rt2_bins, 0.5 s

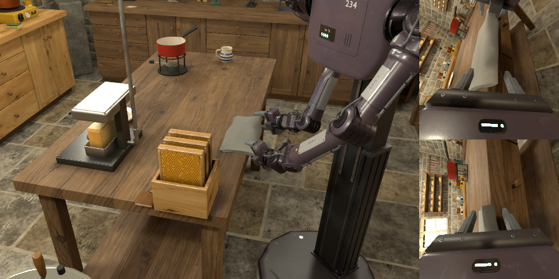R 31 -448 832, 16 -93 -34, -29 29 -91, 60. L 205 -261 833, -16 -93 -35, -37 38 -85, 70. Camera 1003 752 1681, -43 -73 -53, -86 51 0

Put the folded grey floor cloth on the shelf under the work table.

0 129 127 141 128 128 128 116 131 125 128 128 128 128 93
